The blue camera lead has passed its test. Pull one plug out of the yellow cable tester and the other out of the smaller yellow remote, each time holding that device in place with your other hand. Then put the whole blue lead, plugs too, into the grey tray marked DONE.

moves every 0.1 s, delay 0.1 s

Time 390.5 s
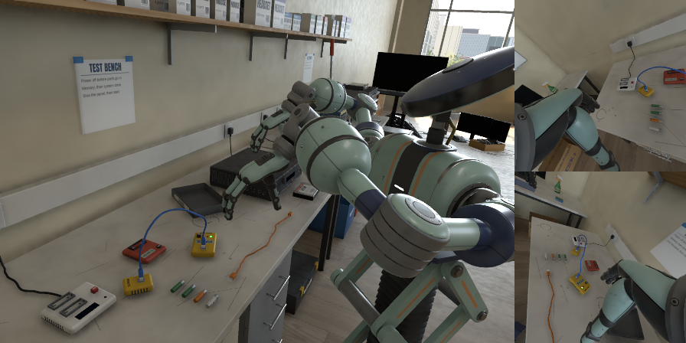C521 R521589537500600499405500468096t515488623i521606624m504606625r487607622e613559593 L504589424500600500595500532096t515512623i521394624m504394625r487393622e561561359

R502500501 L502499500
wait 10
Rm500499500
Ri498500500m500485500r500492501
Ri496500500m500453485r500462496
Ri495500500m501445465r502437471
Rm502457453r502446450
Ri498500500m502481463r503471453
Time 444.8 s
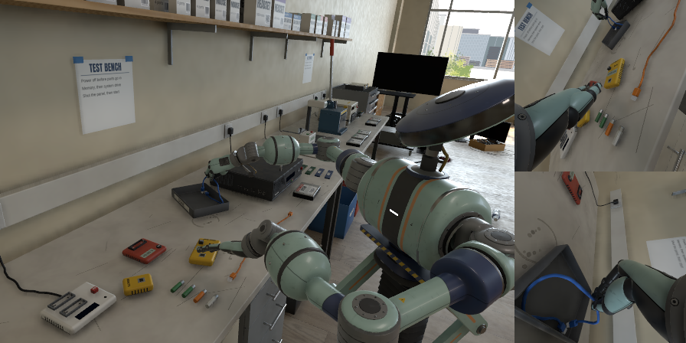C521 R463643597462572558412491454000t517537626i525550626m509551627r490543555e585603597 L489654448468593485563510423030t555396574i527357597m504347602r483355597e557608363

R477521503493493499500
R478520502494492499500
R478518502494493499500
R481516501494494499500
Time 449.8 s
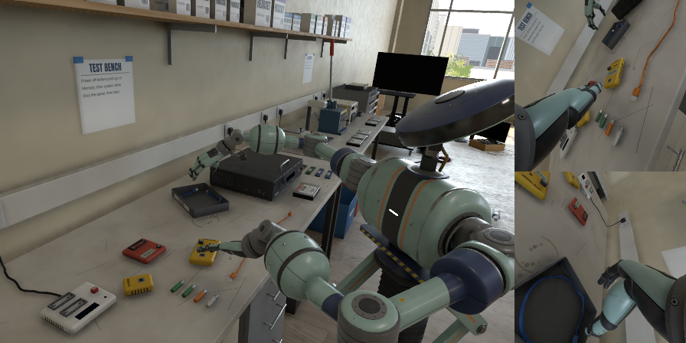C521 R454639594466585540424500435075t515501625i523591626m506591626r490540566e571599594 L489654448468593485563510423030t555396574i527357597m504347602r483355597e557608363

hold
hold
hold
hold
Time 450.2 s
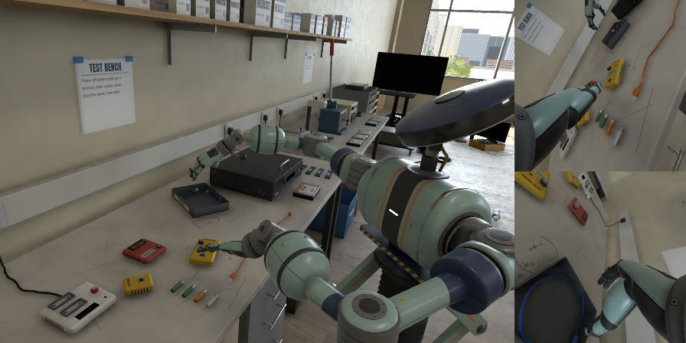C521 R454639594466585540424500435075t515501625i523591626m506591626r490540566e571599594 L489654448468593485563510423030t555396574i527357597m504347602r483355597e557608363

done
